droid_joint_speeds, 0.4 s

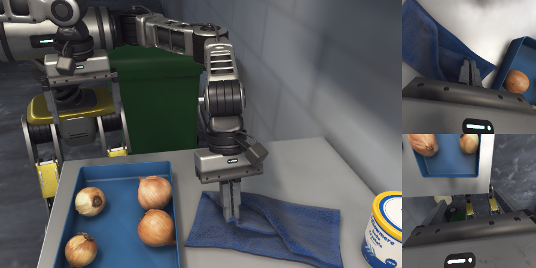R joints 121 5 -101 84 -59 87 -105, 401 44 1050, 0 0 -100, 0 -100 0, 110. L joints 94 29 -93 51 -93 72 17, 665 257 943, 34 -3 -94, -10 -99 -1, 3. Torso joints 363. Camera 1035 47 1390, -78 31 -55, 36 93 2

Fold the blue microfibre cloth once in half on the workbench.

[0.00, 0.00, 0.00, 0.00, 0.00, 0.00, 0.00, 0.00, -0.03, -0.15, 0.09, -0.12, 0.19, 0.18, -0.65, 1.00, 0.000]
